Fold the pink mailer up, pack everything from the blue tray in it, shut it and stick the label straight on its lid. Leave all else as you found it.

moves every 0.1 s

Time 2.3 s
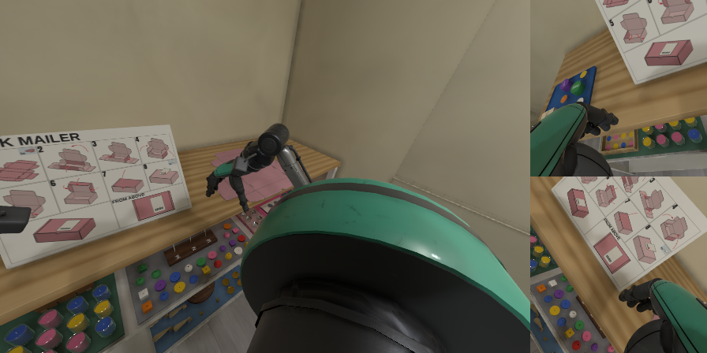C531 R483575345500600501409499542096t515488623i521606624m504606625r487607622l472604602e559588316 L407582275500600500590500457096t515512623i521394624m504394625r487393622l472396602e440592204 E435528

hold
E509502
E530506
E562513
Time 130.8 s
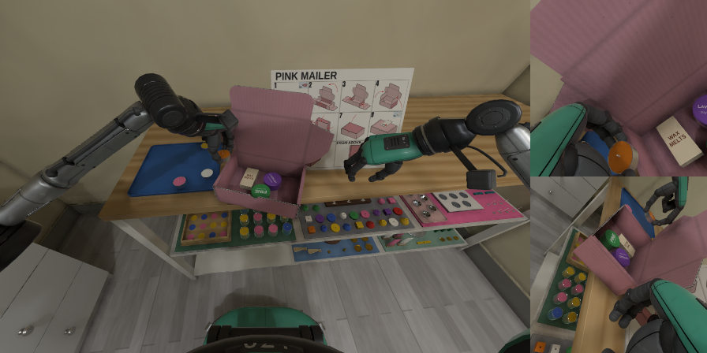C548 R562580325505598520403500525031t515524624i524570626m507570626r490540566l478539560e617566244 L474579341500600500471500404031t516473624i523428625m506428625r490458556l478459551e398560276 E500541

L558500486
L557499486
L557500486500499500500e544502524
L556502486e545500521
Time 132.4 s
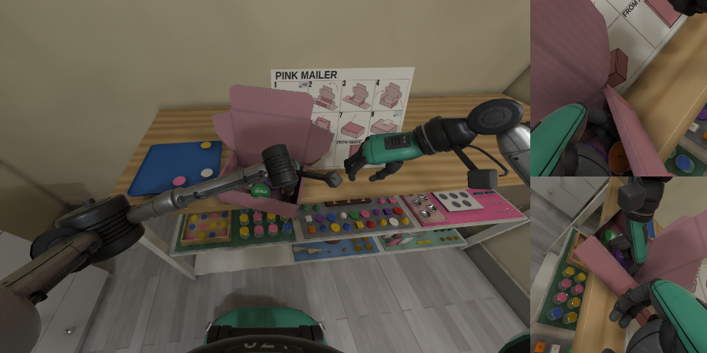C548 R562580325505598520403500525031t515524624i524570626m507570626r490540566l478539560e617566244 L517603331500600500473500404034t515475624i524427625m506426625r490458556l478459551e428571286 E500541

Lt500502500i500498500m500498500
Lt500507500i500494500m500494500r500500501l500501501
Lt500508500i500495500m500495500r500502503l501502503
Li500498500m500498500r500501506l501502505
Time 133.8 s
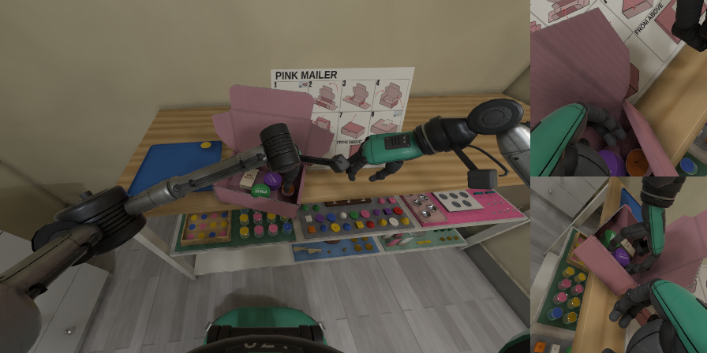C548 R562580325505598520403500525031t515524624i524570626m507570626r490540566l478539560e617566244 L516590331500600500472500404048t515485624i524421625m506422625r490460566l479461559e429568289 E500541

L477457504500508501500
L460475509500513500500e461487494
L448492512500517500500e447491483
L443499513499518500500
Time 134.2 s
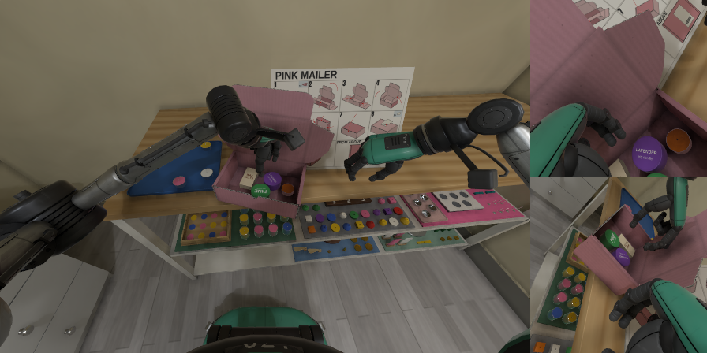C548 R562580324505598520403500525031t515524624i524570626m507570626r490540566l478539560e617566244 L498581335500600500453500412048t515485624i524421625m506422625r490460566l479461559e414562286 E500541

L443500513499518500500
L444499514500519500500
L444500513500519500500
L443500513500518500500
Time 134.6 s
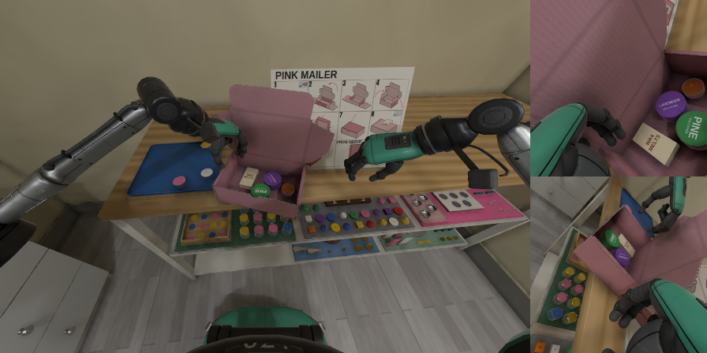C548 R562579324505598521403500525031t515524624i524570626m507570626r490540566l478539560e617566244 L473581341500600500431500428048t515485624i524421625m506422625r490460566l479461559e395558274 E500541

L443500513500519500500
L444500512500520501500
L446500509500521501500t500502500i500499500m500498500
L455500501500524500500
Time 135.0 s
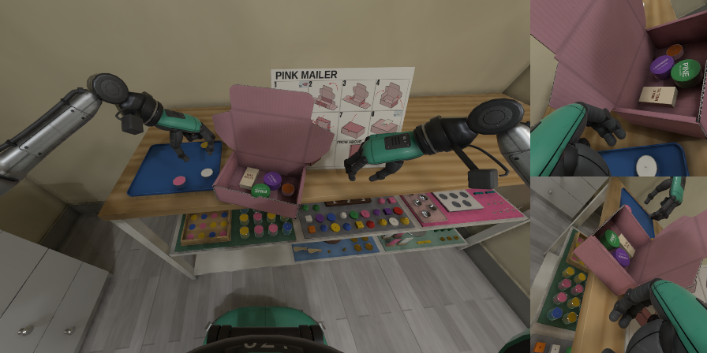C548 R562580324505598520403500525031t515524624i524570626m507570626r490540566l478539560e617566244 L449581345500600500412500452050t515485624i524421625m506421625r490460566l479461559e387554267 E500541

L463501493500526500500t500503500i500498500m500497500
L469502488500527501500i500498500
L473505487499526501500t500503500i500497500m500498500
L480519489499522501500t500502500
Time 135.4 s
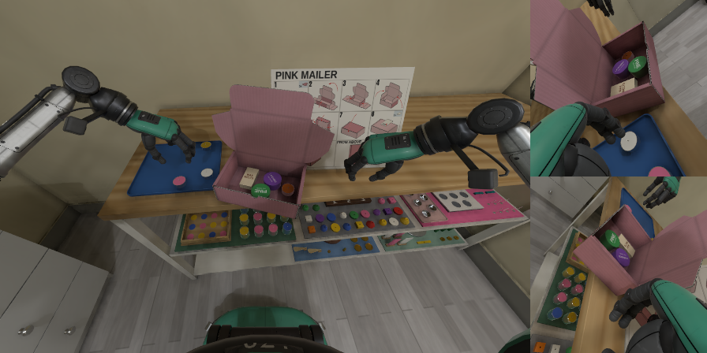C548 R562579324505598521403500525031t515524624i524570626m507570626r490540566l478539560e617566244 L436582341501600500401501489055t515488624i524418625m506418625r490460566l479461559e386553265 E500541

L486531492500516501500
L493524495500508501500
hold
hold
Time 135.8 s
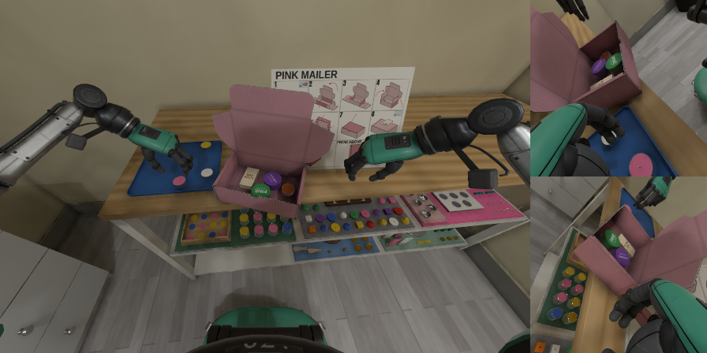C548 R562579324505598520403500525031t515524624i524570626m507570626r490540566l478539560e617566244 L434590339500600500400500500056t515489624i524417625m506418625r490460566l479461559e386555264 E500541

hold
L499511500e500500500
L498523501e500503497
L499526501
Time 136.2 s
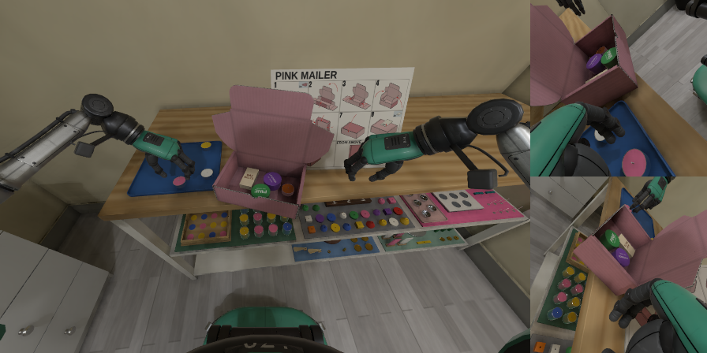C548 R562580325505598521403500525031t515524624i524570626m507570626r490540566l478539560e617566244 L433597339500600500400500500056t515489624i524417625m506418625r490460566l479461559e386556264 E500541

L500522500
L500515500
L500509499
L501504500
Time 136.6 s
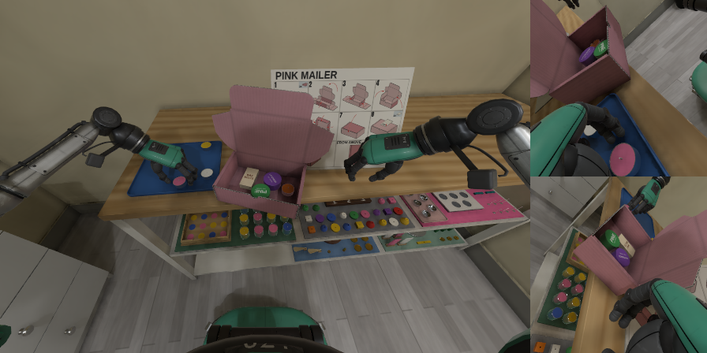C548 R562580325505598520403500525031t515524624i524570626m507570626r490540566l478539560e617566244 L433603339500600500400500500056t515489624i524417625m506418625r490460566l479461559e387558263 E500541

hold
L500500500
Lt500497500i500503500m500502500
Lt500494500i500505500m500505500
Li500505500
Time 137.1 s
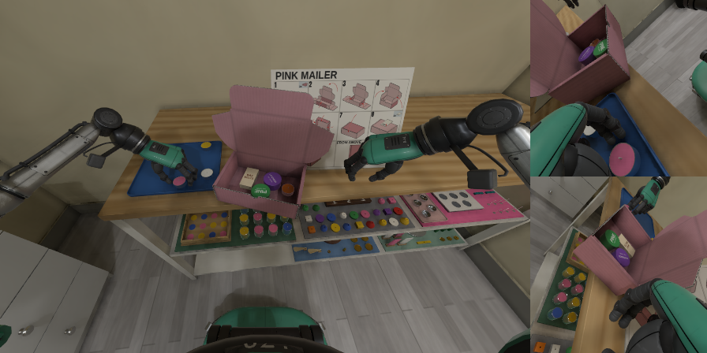C548 R562580325505598520403500525031t515524624i524570626m507570626r490540566l478539560e617566244 L433603339500600500400500500050t515485624i524421625m506421625r490460566l479461559e387558263 E500541

Lt500495500i500505500m500505500
Lt500496500i500505500m500505500
Lt500496500i500505500
Lt500496500i500505500m500504500
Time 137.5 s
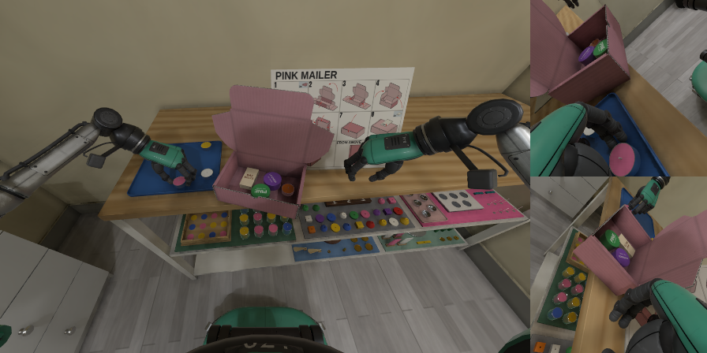C548 R562580325505598520403500525031t515524624i524570626m507570626r490540566l478539560e617566244 L433603339500600500400500500039t515481624i524427625m506426625r490460566l479461559e387558263 E500541

Lt500496500i500505500m500504500
Lt500496500i500505500m500504500
Lt500496500i500505500m500504500
Lt500501500i500499500m500504500
Lt500499500i500501500m500499500
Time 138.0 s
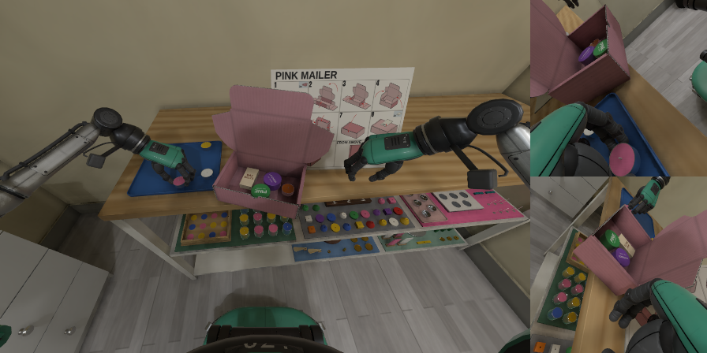C548 R562580325505598520403500525031t515524624i524570626m507570626r490540566l478539560e617566244 L433603339500600500400500500033t515479625i524431626m506431625r490460566l479461559e387558263 E500541

Lt500492498i499504499m500502499r500500499
Lt501485497i499507498m500504498r500500497l500500498
Lm500505498
Li499507499m500506499r500500497l501500497
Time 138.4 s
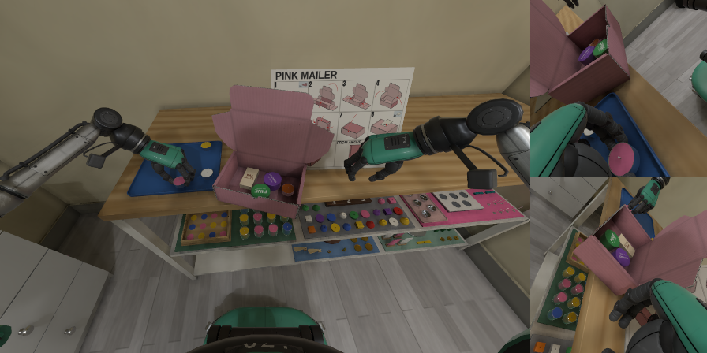C548 R562580325505598520403500525031t515524624i524570626m507570626r490540566l478539560e617566244 L433603339500600500400500500031t515477624i524431625m506431625r490460564l479461558e387558263 E500541

Li499507499r500500497
Ll501499497
Lm500506498r500500497
L500495500
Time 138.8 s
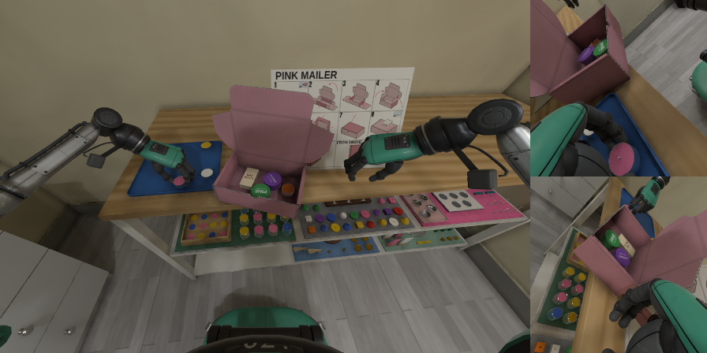C548 R562580325505598520403500525031t515524624i524570626m507570626r490540566l478539560e617566244 L433603339500600500400500500031t515477624i524431626m506431625r490460561l479460555e387558263 E500541

L500474500r500499497l500500498
L503454499500501500500
L518454495500503500500
L536466492499504500500t502485497i499508498r500499498l500499498
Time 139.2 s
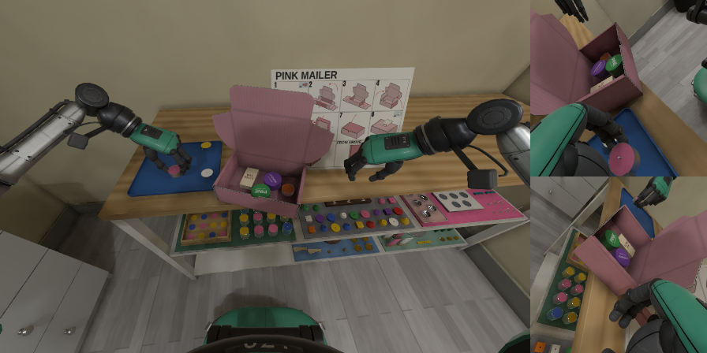C548 R562580325505598520403500525031t515524624i524570626m507570626r490540566l478539560e617566244 L437588338500600501400500502031t515477624i524431626m506431625r490459558l479460553e387555265 E500541

L549480491499506500500t502484496i499509497m499507497
L556490490500507500500e516504519
L558494489500507500500i499509498r499499499l500499499e518504520
L558494489500507500500t501483496
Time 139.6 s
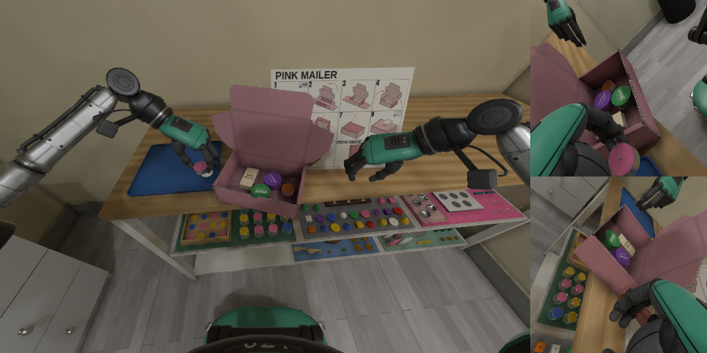C548 R562580325505598520403500525031t515524624i524570626m507570626r490540566l478539560e617566244 L460582334499600500401499511030t515477624i524432625m506432624r490458556l479459551e393556273 E500541

L558493489500507499500
L558494489500506499500
L558495488500507499500
L555499489500507499500
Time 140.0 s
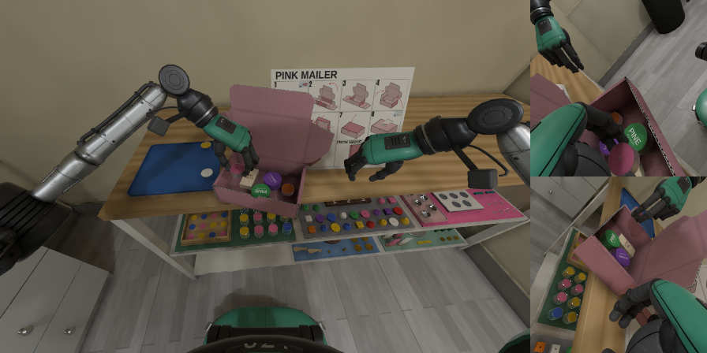C548 R562580324505598520403500525031t515524624i524570626m507570626r490540566l478539560e617566244 L485580329500600500402500522030t515476624i524432625m506432625r490458556l478458551e406559283 E500541

L540519492500505500500
L522538496
L508537498
L501524499501500499500
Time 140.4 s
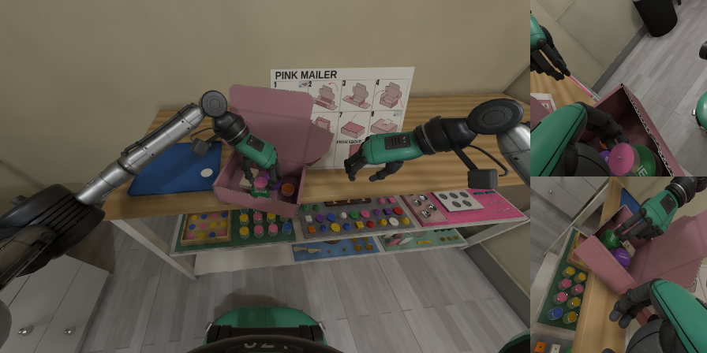C548 R562580324505598520403500525031t515524624i524570626m507570626r490540566l478539560e617566244 L497591327499600499403499526030t515476624i524432625m506432625r490458556l478458551e413564285 E500541

L499514500
L500508500t501487497i499507498m500505498r500499500
L500504500t500496499i500502499m500502499
Lt500501500i500499500m500499500r500501500
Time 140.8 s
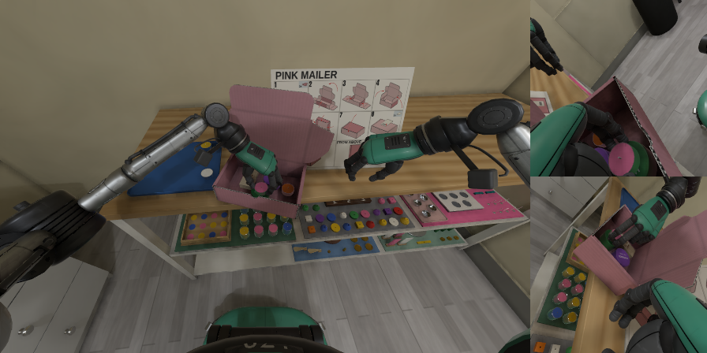C548 R562580325505598520403500525031t515524624i524570626m507570626r490540566l478539560e617566244 L497596327500600500403500526031t515477624i524431625m506431624r490457556l478458551e413566284 E500541

Lt500501500i500499500m500499500r500501500
Lt500501500i500498500m500498500
Lt500502500i500497500m500498500
Lt500506500i500493500m500494500r500500501l500501501
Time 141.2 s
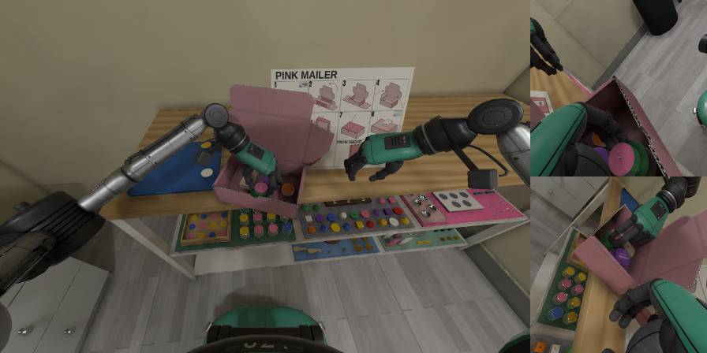C548 R562580324505598520403500525031t515524624i524570626m507570626r490540566l478539560e617566244 L497596327500600500403500526035t515479624i524429625m506429625r490458556l478458551e413566284 E500541

Lt500507500i500493500m500493500r500501504l500501503
Lt500505500l500501503
Lr500501507l501501506
Lm501499501l500500504
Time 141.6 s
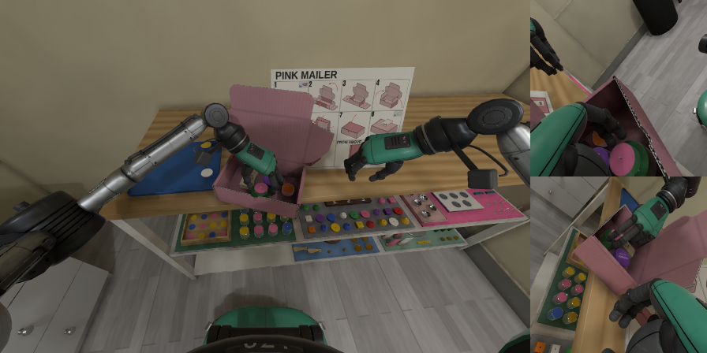C548 R562580324505598520403500525031t515524624i524570626m507570626r490540566l478539560e617566244 L497596327500600500403500526048t514485624i524422625m506422625r490460561l478460554e413566284 E500541

Lr500500504l500500503
Lr500500502l500500502
Lr500500502
hold
L500495500
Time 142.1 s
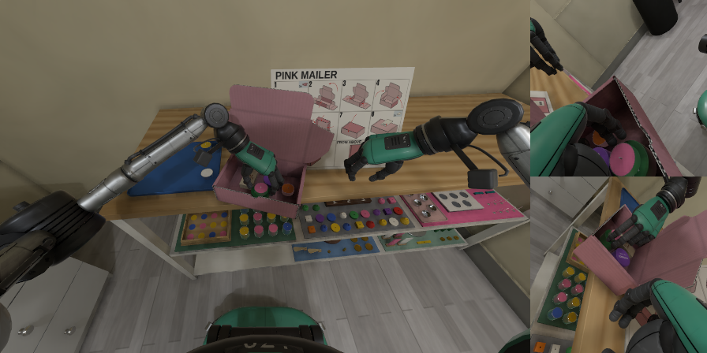C548 R562580324505598520403500525031t515524624i524570626m507570626r490540566l478539560e617566244 L497596327500600500403500526049t515486624i524422625m507422626r490460566l478460559e413566284 E500541

L497474501l501501501e497488506
L491455503500499500500e494480508
L473463510502496500500
L455481517503493500500
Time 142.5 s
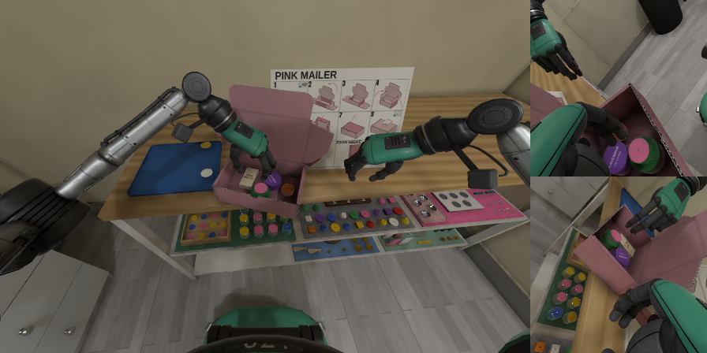C548 R562580325505598521403500525031t515524624i524570626m507570626r490540566l478539560e616566244 L489582330500600502402499522049t515486624i524422625m507422626r490460566l479461559e409560285 E500541

L445494521504491500500
L443499523504491500500
L443500523504492500500
L444500523504492500500i500499500m500499500
